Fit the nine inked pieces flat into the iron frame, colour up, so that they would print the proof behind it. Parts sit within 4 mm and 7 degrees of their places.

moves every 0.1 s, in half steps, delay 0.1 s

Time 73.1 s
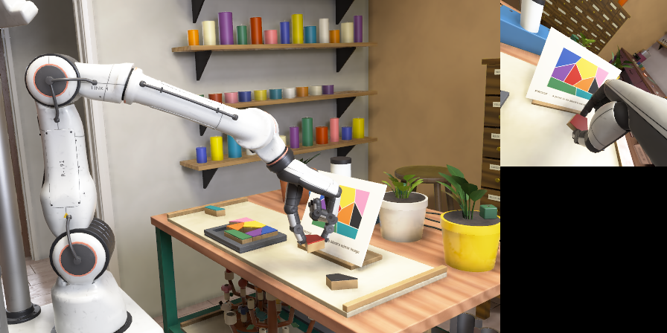C511 R532596531500600500595500530019t521536676i521592678m509561593r486557583l470557575e404503505

R480538510502452502500m500501497r499502498l500501498
R478536513502450502500
R478530513502448502500m500502498r500502499l500501499
R476522513502444502500
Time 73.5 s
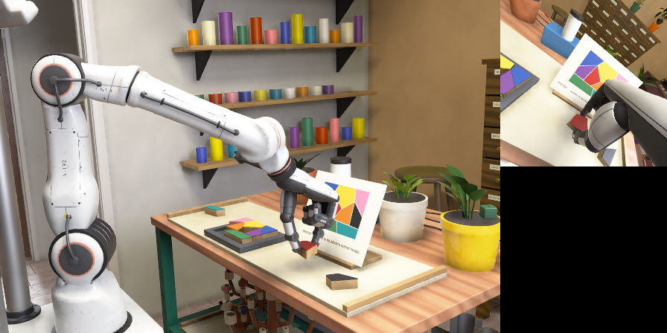C511 R528603534500600499578500563020t521536676i521592678m509562590r486559581l469558573e410503505

R476512513502444502500r500502499
R478506513502452502500
R486504509500464502500
R491504504500480502500
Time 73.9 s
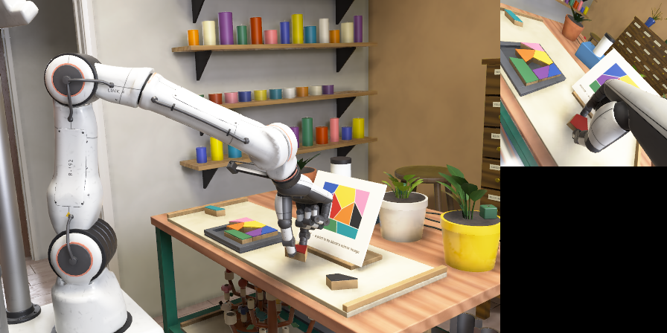C511 R523604537501600500549500587020t521536676i521592678m509564589r486561580l469559572e416503505

R496504501500492502500
hold
hold
hold
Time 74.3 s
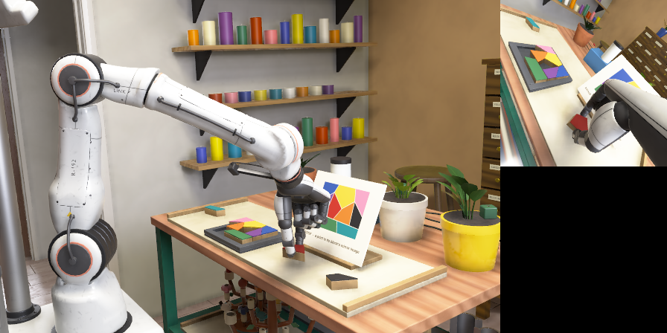C511 R523605538500600500543500590020t521536676i521592678m509564589r486561580l469559572e417503505

hold
R498502500
R496502501
hold
hold
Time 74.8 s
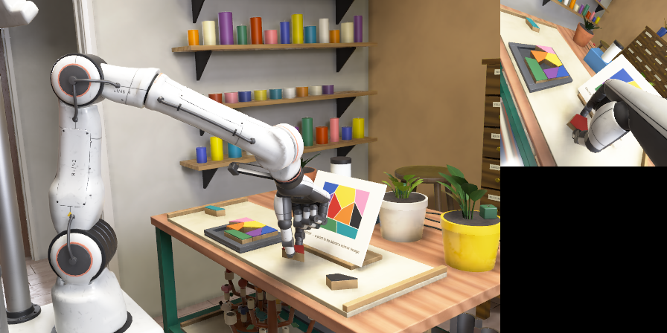C511 R522605538500600500543500590020t521536676i521592678m509564589r486561580l469559572e417503505

hold
R500506498
R500512498
R498516500
R498516500
